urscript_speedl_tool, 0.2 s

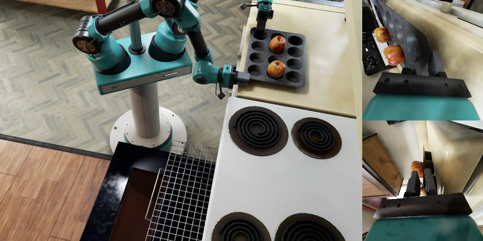R 298 1042 959, 98 -2 -19, 2 100 -1, 15. L 405 1040 1289, -14 60 -79, 14 80 58, 30. Camera 1987, 1 82 58, 100 -2 0

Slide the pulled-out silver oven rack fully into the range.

speedl(in_tool([-0.003, -0.021, -0.151, 0.00, 0.00, 0.00]), a=5) # right
rq_move(214) # right
speedl(in_tool([-0.002, -0.020, -0.147, 0.00, 0.00, 0.00]), a=5) # left
rq_move(174) # left
